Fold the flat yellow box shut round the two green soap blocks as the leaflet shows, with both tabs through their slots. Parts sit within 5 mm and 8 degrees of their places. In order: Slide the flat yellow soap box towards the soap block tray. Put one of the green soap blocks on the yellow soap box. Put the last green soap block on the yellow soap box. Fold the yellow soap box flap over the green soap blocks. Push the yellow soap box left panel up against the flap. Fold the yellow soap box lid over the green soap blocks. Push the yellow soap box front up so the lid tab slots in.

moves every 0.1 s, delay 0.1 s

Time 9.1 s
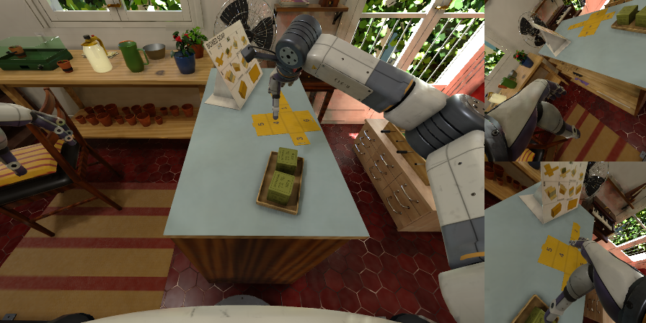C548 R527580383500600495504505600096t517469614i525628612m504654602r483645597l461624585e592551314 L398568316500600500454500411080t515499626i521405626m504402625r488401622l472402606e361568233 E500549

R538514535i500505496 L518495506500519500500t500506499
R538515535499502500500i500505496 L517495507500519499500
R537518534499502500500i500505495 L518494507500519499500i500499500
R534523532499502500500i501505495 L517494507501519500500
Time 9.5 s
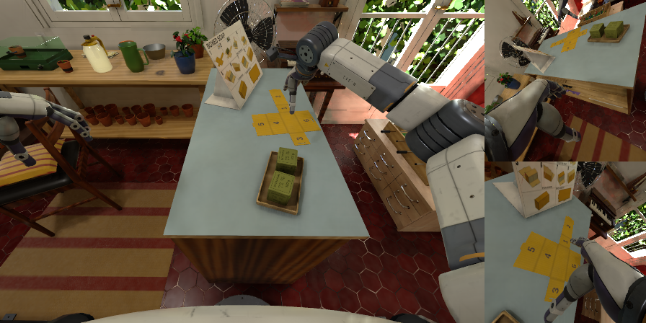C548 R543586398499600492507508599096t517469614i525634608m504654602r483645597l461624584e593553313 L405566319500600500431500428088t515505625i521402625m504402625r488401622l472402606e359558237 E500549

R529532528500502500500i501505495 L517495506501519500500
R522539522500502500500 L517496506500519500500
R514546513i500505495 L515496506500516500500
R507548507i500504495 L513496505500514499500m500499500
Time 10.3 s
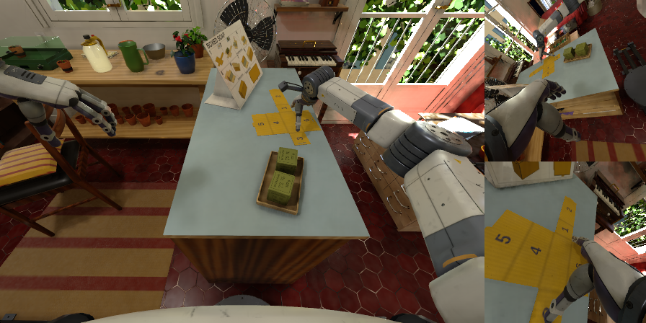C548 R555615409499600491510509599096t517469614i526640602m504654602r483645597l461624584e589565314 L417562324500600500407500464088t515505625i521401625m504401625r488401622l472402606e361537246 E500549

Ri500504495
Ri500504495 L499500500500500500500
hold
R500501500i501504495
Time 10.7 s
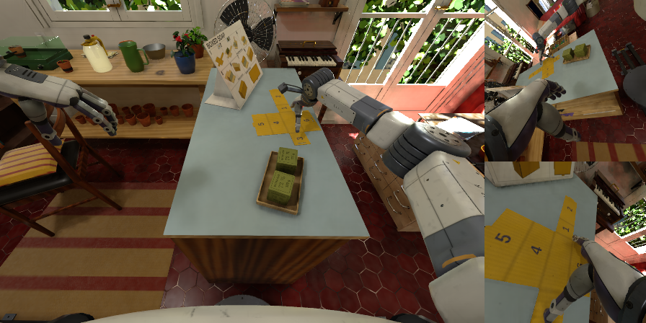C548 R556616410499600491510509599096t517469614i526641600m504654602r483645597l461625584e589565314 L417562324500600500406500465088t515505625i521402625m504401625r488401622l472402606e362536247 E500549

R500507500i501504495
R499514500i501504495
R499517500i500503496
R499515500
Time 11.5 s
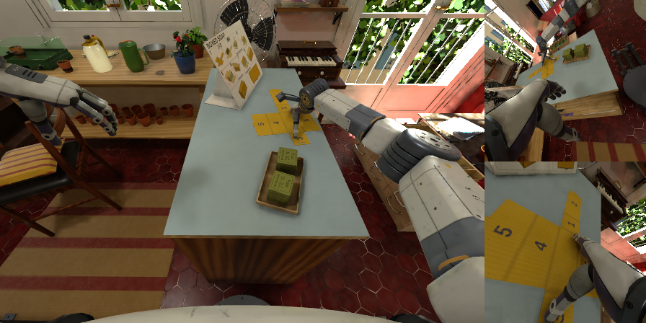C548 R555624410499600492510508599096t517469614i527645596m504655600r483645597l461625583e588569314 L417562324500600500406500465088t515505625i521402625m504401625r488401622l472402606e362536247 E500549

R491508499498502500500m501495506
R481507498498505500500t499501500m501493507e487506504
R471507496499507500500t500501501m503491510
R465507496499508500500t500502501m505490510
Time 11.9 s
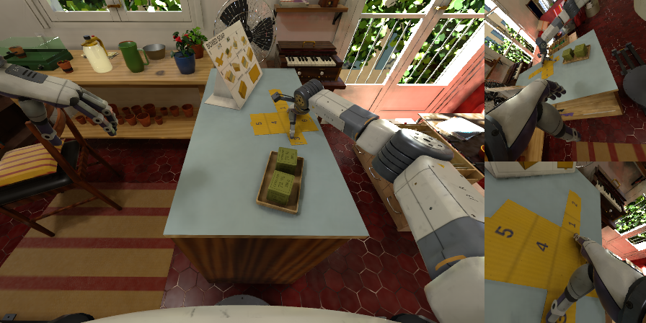C548 R550624410498600492515508599096t514468613i527645596m502655599r483645597l461625583e586570315 L417562324500600500406500465088t515505625i521401625m504401625r488401622l472402606e362536247 E500549

R462507495498508500500t498503501m507492509
R463507495498508500500t498503501m508493508 L500501501
R464507495498508500500
R464507495498508501500
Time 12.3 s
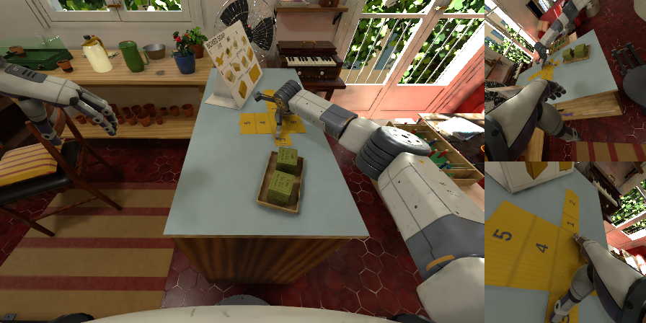C548 R536624408498600493527508596096t508470613i527645595m507655600r483645597l461625583e578570318 L417562324500600500406500465088t515505625i521401625m504401625r488401622l472402606e362536247 E500549

R463507494498507501500
R463507492498507500500
R464507491498507500500
R464507489498507501500
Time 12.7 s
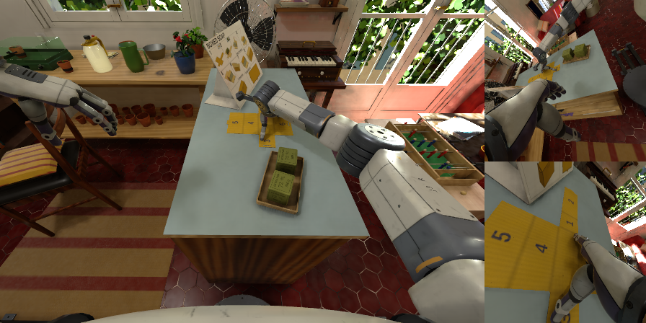C548 R522624406497600493538508592096t507470613i527645595m508656599r483645597l461625583e567569320 L417562324500600500406500465088t515505625i521401625m504401625r488401622l472402606e362536247 E500549

R465507487498507501500
R466507484498507500500
R467507482499508500500
R469507480499507501500
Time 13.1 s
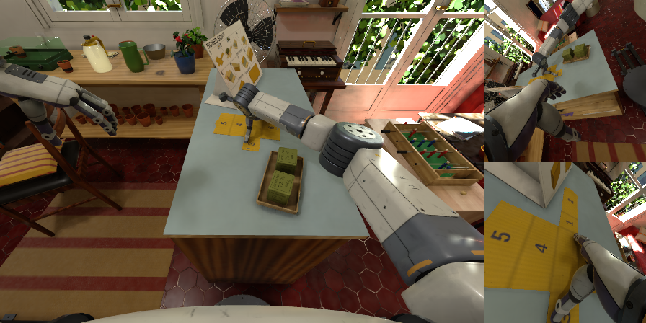C548 R509624400496600493547508588096t507471613i527645595m510656599r483645597l461625583e557569320 L417562324500600500406500465088t515505625i521401625m504401625r488401622l472402606e362536247 E500549

R473507480498506501500
R478507482498505500500
R487507488
R494507494
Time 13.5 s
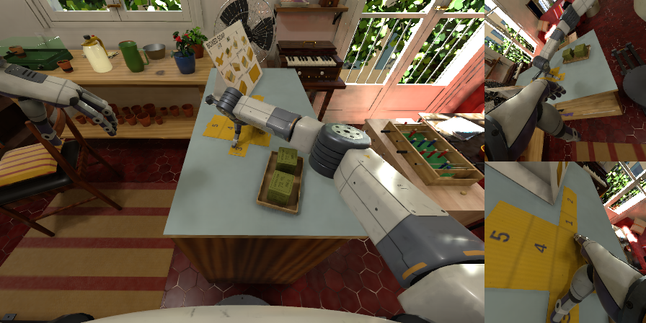C548 R499624393496600493555508583096t507471613i527645595m511656599r483645597l461625583e551569320 L417562324500600500406500465088t515505625i521401625m504401625r488401622l472402606e362536247 E500549

R498507498499501501500
hold
hold
R496505487498501500500e505508498
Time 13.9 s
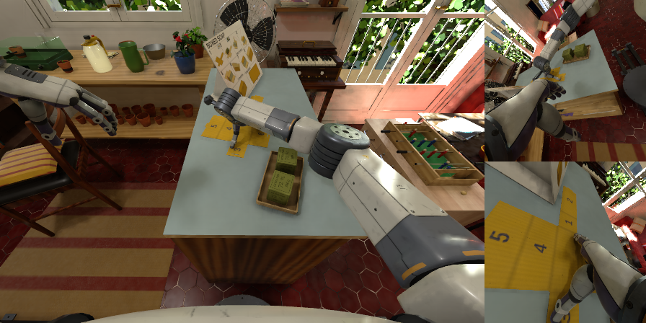C548 R499624393495600494555508583096t507471613i527645595m511656599r483645597l461625583e550569320 L417562324500600500406500465088t515505625i521401625m504401625r488401622l472402606e362536247 E500549

R493504475498503500500
R491504468
R490504466499502501500
R490504464e511501500
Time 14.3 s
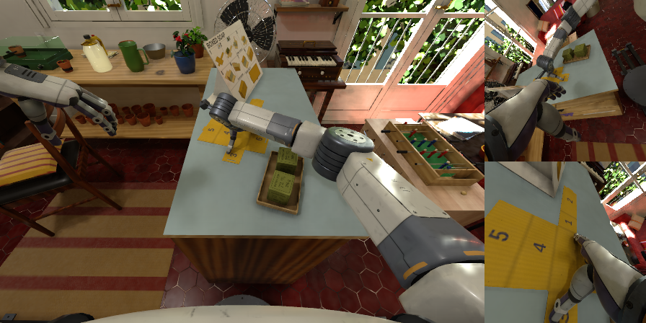C548 R496624383495600494557508582096t510471613i527645595m512655600r483645597l461625583e553572319 L417562324500600500406500465088t515505625i521402625m504401625r488401622l472402606e362536247 E500549

R490504464e510498500
R492504464498499500500
R491504464498498500500e507499500
R491504464498497500500e506494501
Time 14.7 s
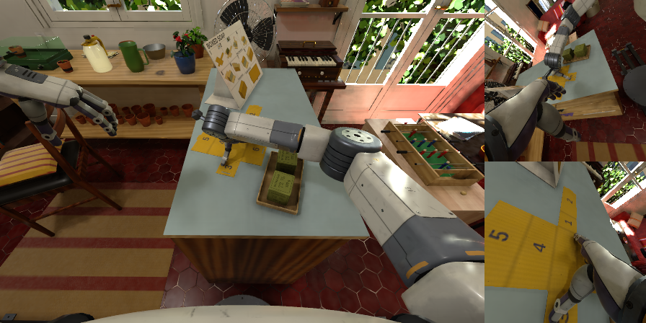C548 R492624369495600494557508582096t510471614i527645595m512655600r483645597l461625583e558572319 L417562324500600500406500465088t515505625i521401625m504401625r488401622l472402606e362536247 E500549

R491504464498495500500
R491504466498490500500
R490504468498485500500
R491504476498482500500
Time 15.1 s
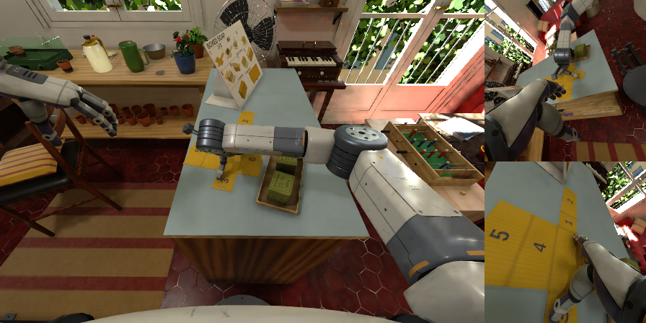C548 R489624355496600493548508587096t510471614i527645595m511655600r483645597l461625583e560570320 L417562324500600500406500465088t515505625i521402625m504401625r488401622l472402606e362536247 E500549

R492504484498481501500
R492504490498480501500
R492504493498480500500t487500498m493498502
R492504495498480500500m490497502
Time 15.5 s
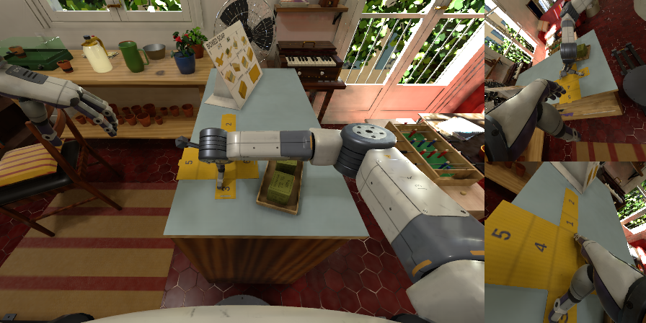C548 R485624349498600492524508597096t510471614i527645595m508655600r483645597l461625583e563569320 L417562324500600500406500465088t515505625i521402625m504401625r488401622l472402606e362536247 E500549

R492504497498480500500t488502499m489497503
R493503499499479500500t489505500m495493507
R493503499499479501500t490506499m505491510
R494503500499480501500m511490512
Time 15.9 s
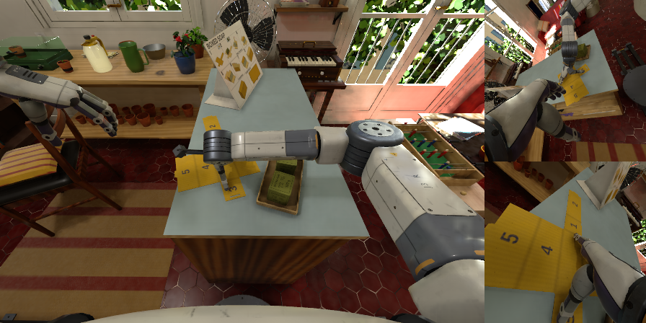C548 R482624348501600492496508600096t494473612i527645595m495655599r482645597l461625583e566567320 L417562324500600500406500465088t515505625i521402625m504401625r488401622l472402606e362536247 E500549

R494503500498480500500
R493504500498480500500t490502497m511499502
R492504500497480500500t491499496m511499501e505502499
R493504500497482500500m511498502e504503499
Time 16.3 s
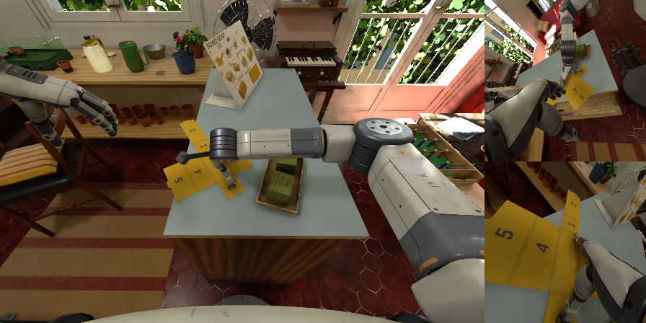C548 R480624348503600494468507595096t484477610i527645595m504655600r483645597l461625583e569566320 L417562324500600500406500465088t515505625i521401625m504401625r488401622l472402606e362536247 E500549

R494503500498485500500t499499499m508495505
R497502500498491500500m501492509
Rm494491510
Rm489490511
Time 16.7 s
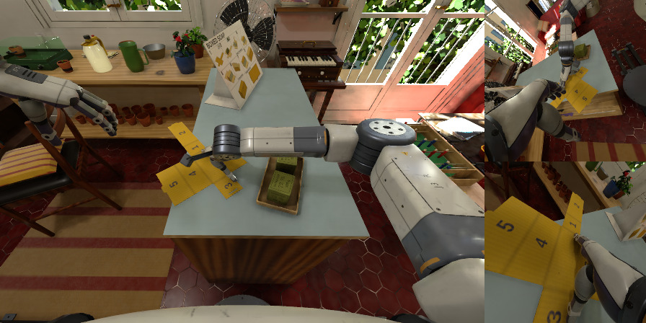C548 R478624348504600493453508588096t481476608i527645595m510655600r483645597l461625583e570566319 L417562324500600500406500465088t515505625i521401625m504401625r488401622l472402606e362536247 E500549

Rm489489511
Rm489488511
R502498500m490488510
R504491500m495490509
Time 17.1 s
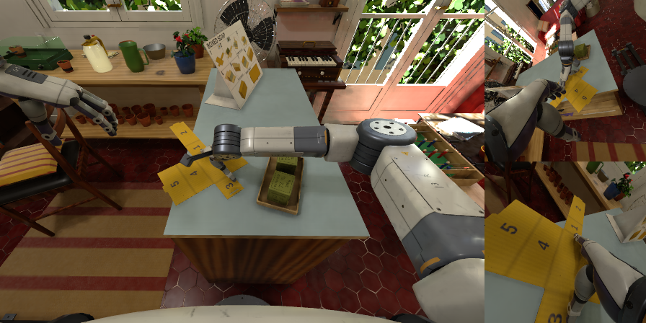C548 R477624348503600494452507587096t481476608i527645595m500652603r483645597l461625583e571566320 L417562324500600500406500465088t515505625i521401625m504401625r488401622l472402606e362536247 E500549

R508480501m502494506
R512469501m511500502
R516459502m510505496
R519454502m505508492
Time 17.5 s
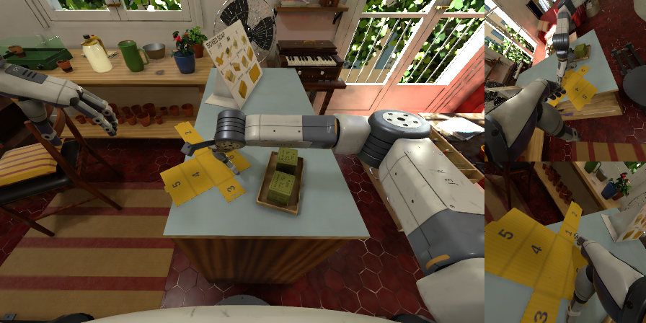C548 R481614348504600492452509587096t481476608i527645595m503646610r483645597l461625583e573561319 L417562324500600500406500465088t515505625i521401625m504401625r488401622l472402606e362536247 E500549

R522452503m499506493
R524452503
R529456503500501500500
R534462503501502500500
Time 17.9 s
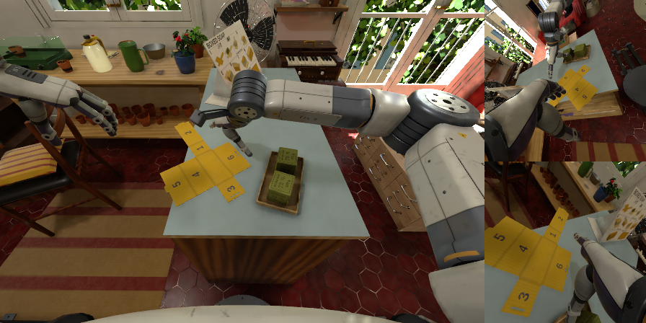C548 R491594349504600492452509587096t481476608i527645595m504653602r483645597l461625583e582550318 L417562324500600500406500465088t515505625i521401625m504401625r488401622l472402606e362536247 E500549

R541469504502504500500
R546478505503506500500
R550486505503507501500
R552492505504507501500
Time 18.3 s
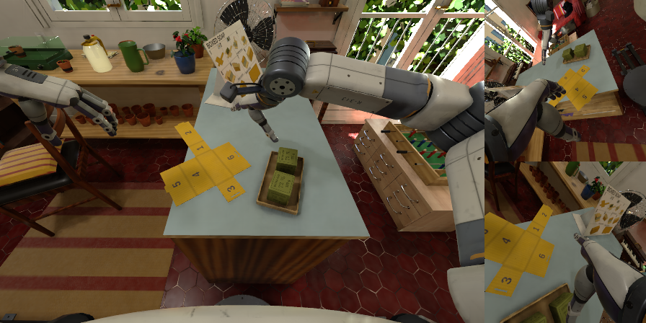C548 R508582351503600496459505591096t481476608i527645595m504653602r483645597l461625583e596544312 L417562324500600500406500465088t515505625i521402625m504401625r488401622l472402606e362536247 E500549

R553495505504507501500
R554496505504508500500
R553497505504508500500
R552497506504508501500
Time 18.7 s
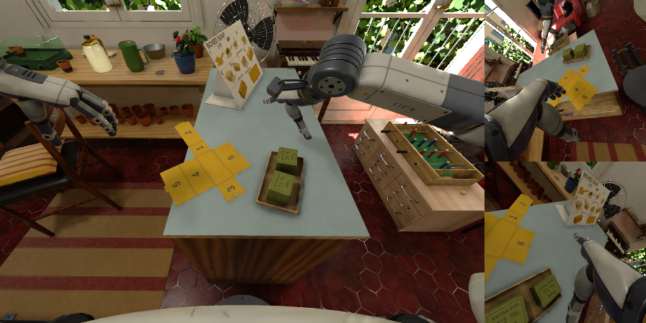C548 R531579354501600502469499595096t481476608i527645595m504653602r483645597l461625583e613546300 L417562324500600500406500465088t515505625i521401625m504401625r488401622l472402606e362536247 E500549

R552496505503508501500
R554495505504508501500
R553496505504508501500
R553497505504508501500
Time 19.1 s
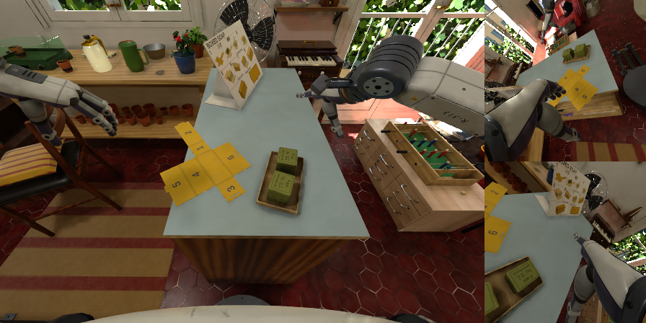C548 R553578356500600507480493598096t481476608i527645595m504653602r483645597l461625583e626548286 L417562324500600500406500465088t515505625i521402625m504401625r488401622l472402606e362536247 E500549

R553496506504508500500
R553496505504508500500
R548496504504507501500
R543497504503506501500
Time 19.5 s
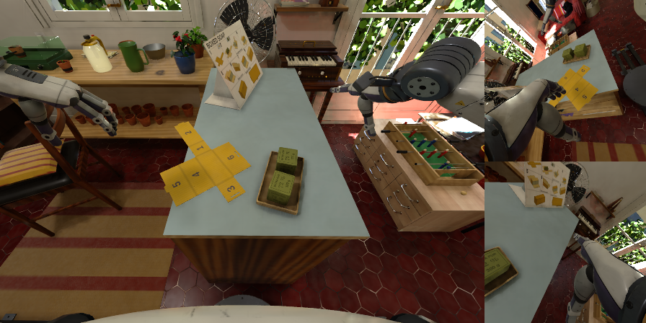C548 R575576359500599513492487599096t481476608i527645595m504653602r483645597l461625583e634550272 L417562324500600500406500465088t515505625i521402625m504401625r488401622l472402606e362536247 E500549

R537497504503506500500
R530498503503505500500
R518499502
hold
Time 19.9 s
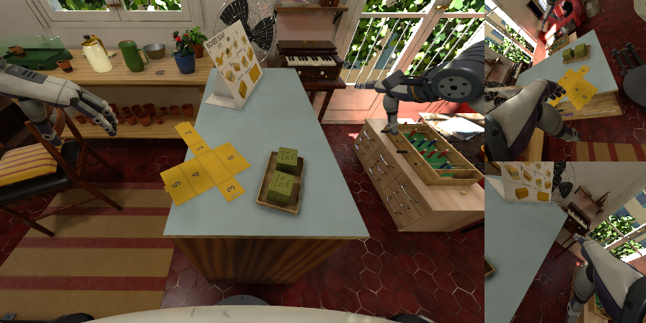C548 R590575361500598517499483598096t481476608i527645595m504653602r483645597l461625583e638551263 L417562324500600500406500465088t515505625i521401625m504401625r488401622l472402606e362536247 E500549

hold
hold
hold
hold
L499500500
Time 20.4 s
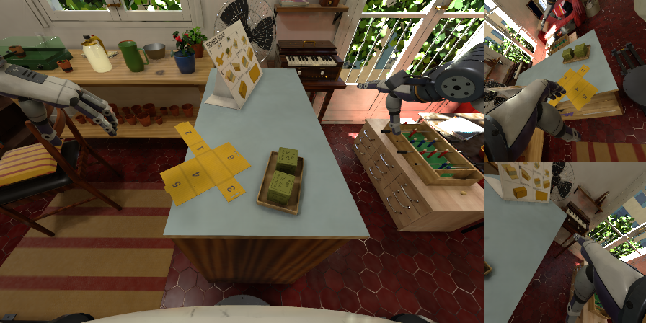C548 R590575361500598517499483598096t481476608i527645595m504653602r483645597l461625583e638551262 L417562324500600500406500465088t515505625i521402625m504401625r488401622l472402606e362536247 E500549

L498500501501501500500
L497500502503501499500
L495500502505502499500
L493501503506502499500e498507494
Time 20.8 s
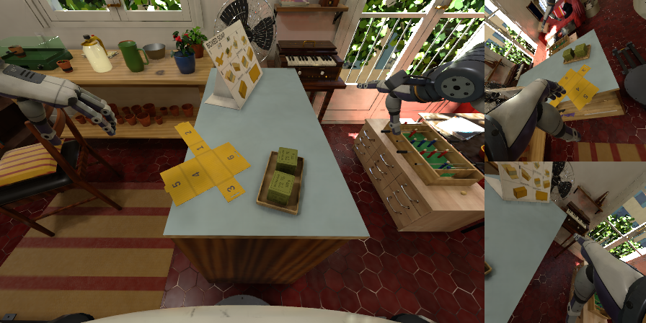C548 R590575361500598517499483598096t481476608i527645595m504653602r483645597l461625583e638551262 L416562324501600503406502466088t515505625i521401625m504401625r488401622l472402606e361536246 E500549

L492501504507503499500e498506493
L491501505509503499500e498508492
L490502506510504498500e497512490
L490503507512505498500e497515491
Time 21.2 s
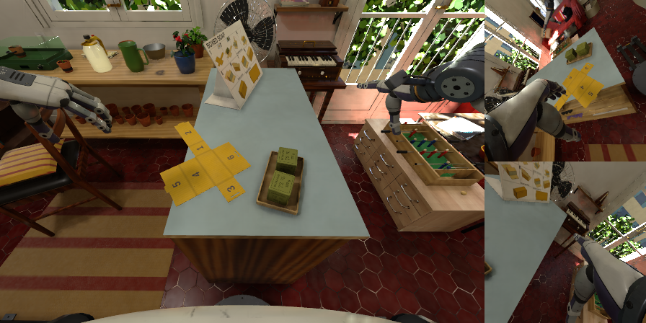C548 R590575361500598517499483598096t481476608i527645595m504653602r483645597l461625583e638551262 L413563326502599514405507471088t515505625i521402625m504401625r488401622l472402606e361539244 E500549

L490503508513506499500e497516491
L491503509514506499500e498518493
L492504511516506499500
L495504514517507499500
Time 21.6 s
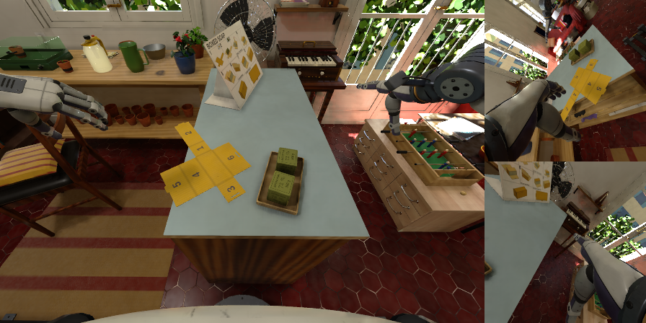C548 R590575361500598517499483598096t481476608i527645595m504653602r483645597l461625583e638551262 L409564331507594533403514481088t515505625i521402625m504401625r488401622l472402606e360546241 E500549

L497504515518509499500
Re501500500 L500503517520509500500e501525504
L505503519521510500500e502531509
L511500524524511501500e503530513
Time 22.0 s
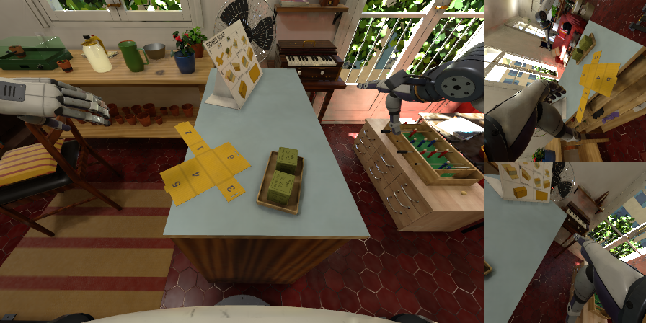C548 R590574361500598517499483598096t481476608i527645595m504653602r483645597l461625583e638550262 L408565338512583555402517496088t515505625i521402625m504401625r488401622l472402606e359554240 E500549

L515499525523511501500e505527518
L519500525521511501500e506526520
L525499526520511500500e508524525
L531503528515509498500e512526532
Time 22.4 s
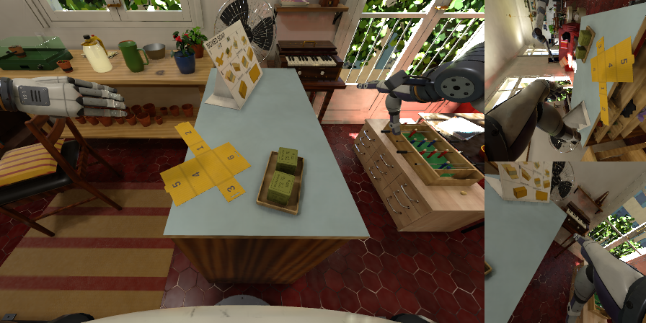C548 R590575361500599517499483599096t481476608i527645595m504653602r483645597l461625583e638550262 L415564349523561576403513518088t515505625i521402625m504401625r488401622l472402606e361567247 E500549

L539508529507508495500e517528540
L550514530498508492500e523527548
L560519527488508491500e529524553
L566521522481508492500e534519555
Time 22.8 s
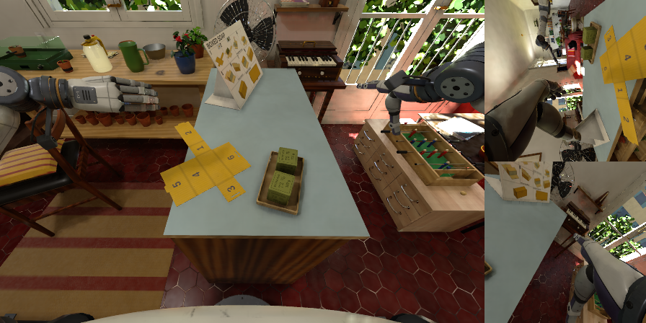C548 R590575361500599517499483599096t481476608i527645595m504653602r483645597l461625583e638550262 L434568362537554576407520531088t515505625i521402625m504401625r488401622l472402606e368578264 E500549

L569520516477508494500e537513552
L572518510476508497500e541507551
L575515505476507500500e544501549
L574511500478507504500e544495545
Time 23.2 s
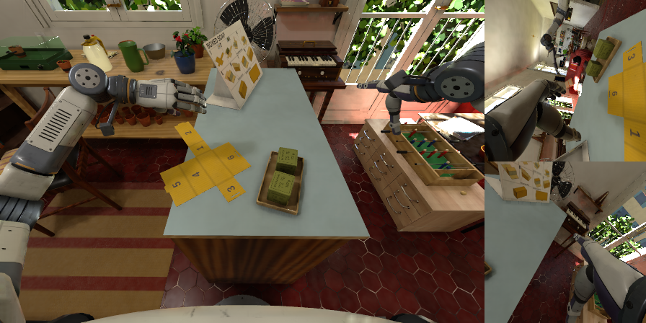C548 R590575361500598517499483598096t481476608i527645595m504653602r483645597l461625583e638550262 L464577367549572549413537532088t515505625i521402625m504401625r488401622l472402606e384584287 E500549

L573509495479507507500e546489543
L568506492482505510500
L563505488484504512500
L558504486487503513500
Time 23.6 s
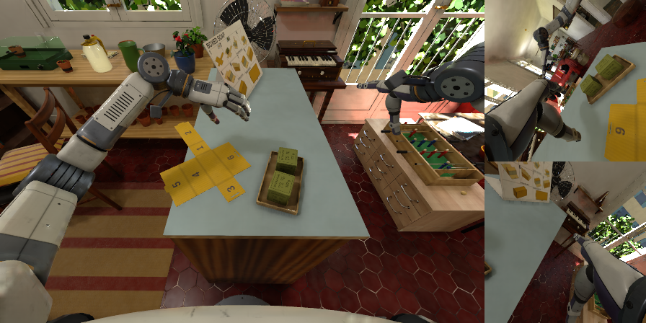C548 R590575361500599517499483599096t481476608i527645595m504653602r483645597l461625583e638550262 L494581364543588521411536528088t515505625i521402625m504401625r488401622l472402606e403580305 E500549

L552503485489502513500e541480523
L546502485491501514500e538477519
L540502486493500514500e536478515
L535502486495500513500e532480511
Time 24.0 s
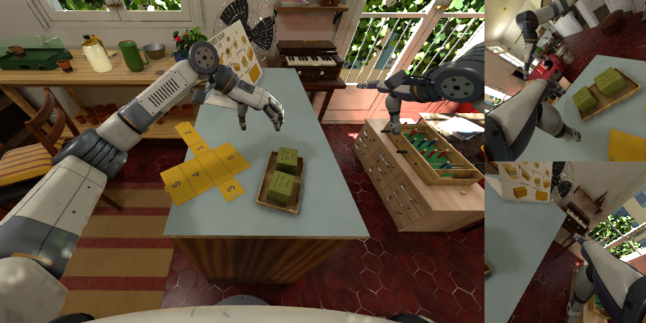C548 R590575361500599517499483598096t481476608i527645595m504653602r483645597l461625583e638550262 L515583357524597505406522526088t515505625i521402625m504401625r488401622l472402606e421571315 E500549

L529503487497499511500
L524502489498499510500
L519501491499499509500
L515501493499499508500
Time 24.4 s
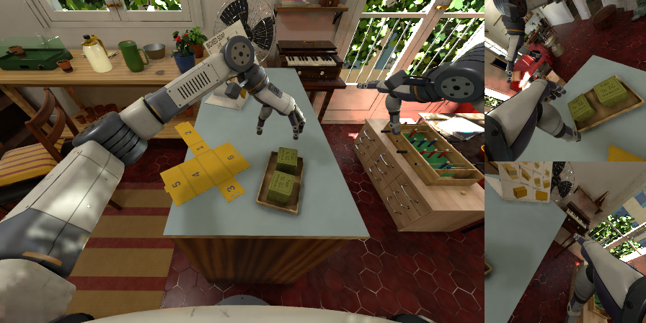C548 R590575361500599517499483599096t481476608i527645595m504653602r483645597l461625583e638550262 L526584352508600500403507524088t515505625i521402625m504401625r488401622l472402606e434564319 E500549

L511501494500499506500
L507500497500499503500
hold
L500501500
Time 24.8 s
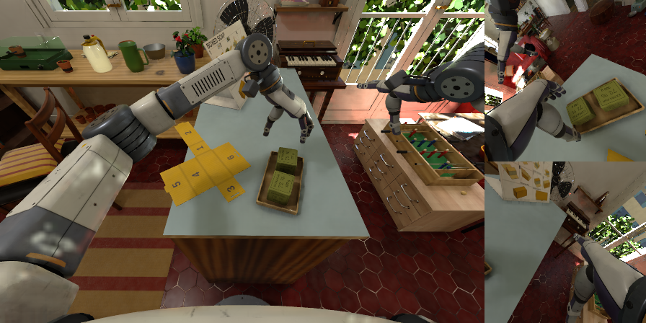C548 R590575361500598517499483598096t481476608i527645595m504653602r483645597l461625583e638550262 L530585350500600500403500523088t515505625i521402625m504401625r488401622l472402606e440560320 E500549

hold
hold
hold
L504507500
L508515500
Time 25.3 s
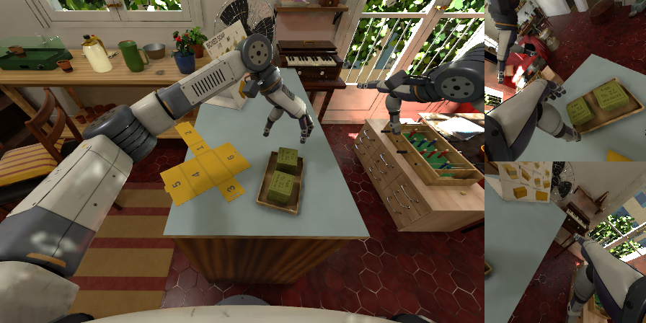C548 R590575361500598517499483598096t481476608i527645595m504653602r483645597l461625583e638550262 L530585350500600500403500523088t515505625i521402625m504401625r488401622l472402606e440561320 E500549

L511523500e506508499
L512524500
L510523500
L508517499
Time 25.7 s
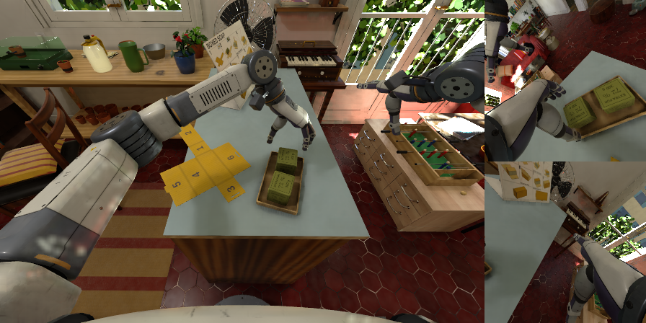C548 R590575361500598517499483598096t481476608i527645595m504653602r483645597l461625583e638550262 L534593350500600500403500523088t515505625i521402625m504401625r488401622l472402606e443564320 E500549

L505509500501500500500
hold
hold
hold
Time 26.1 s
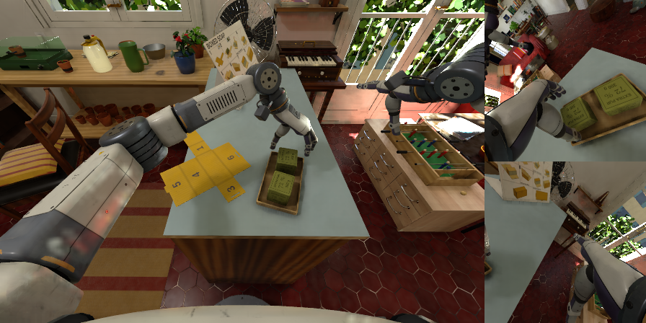C548 R590575361500598517499483598096t481476608i527645595m504653602r483645597l461625583e638550262 L536598350500600500403500523088t515505625i521402625m504401625r488401622l472402606e445566320 E500549

L499508500t500489500i500512500m500512500r500512500l500510503
L499517500l500511503
L500522500t500490500i500511500m500512500r500512500l500512502
L500522500t500491500i500505500m500510500l500502500
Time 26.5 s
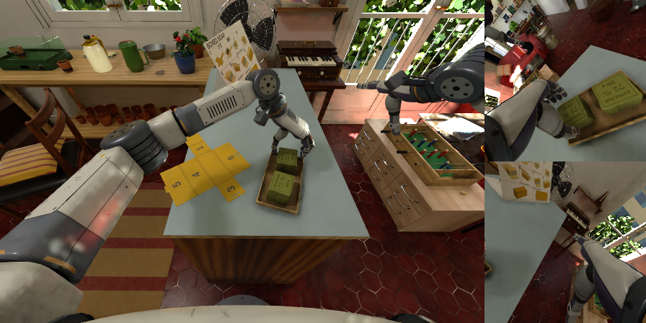C548 R590575361500598517499483598096t481476608i527645595m504653602r483645597l461625583e638550262 L536602350500600500403500523068t515495625i521413625m504412625r488412622l473414610e444568319 E500549

L500521500t500492500i500505500m500505500r500505500l500499499
L500518500t500498500i500505500m500500499r500505500l500501499
L500512500t500502500i500501500m500501500r500506500l500504499
Lt500493500i500503500m500503500r500501500
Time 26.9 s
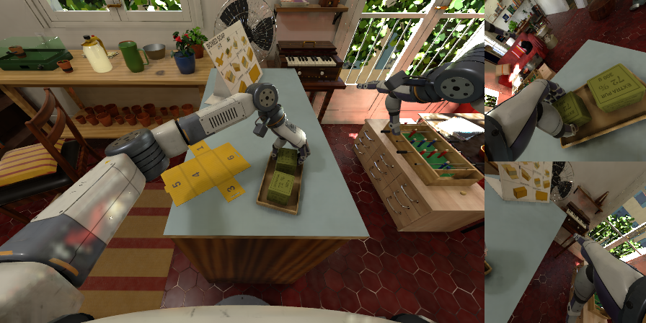C548 R590575361500598517499483598096t481476608i527645595m504653602r483645597l461625583e638550262 L536610350500600500403500523060t515491625i521417625m504416625r488417622l473417609e444573318 E500549

Lt501483499i500507500m500505500r500501500
Lt501477497i500510499m500506499r500502500l500501500
L499500500t501479497
Lt501478497i500512499m500508499l500503501
hold
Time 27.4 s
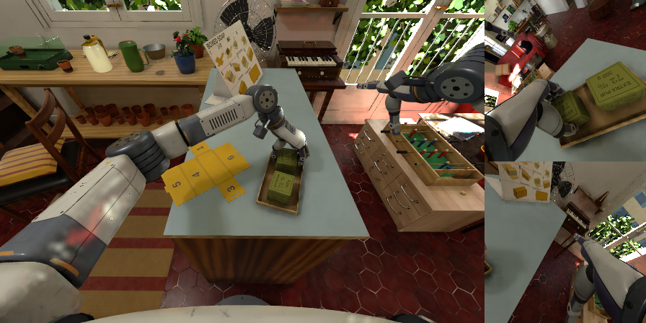C548 R590575361500598517499483598096t481476608i527645595m504653602r483645597l461625583e638550262 L536611350500600501403500523057t516489625i521417625m504417625r487417622l472418609e444574318 E500549

hold
Lt500478497l501501500
L500498500
L500488500
L500475500
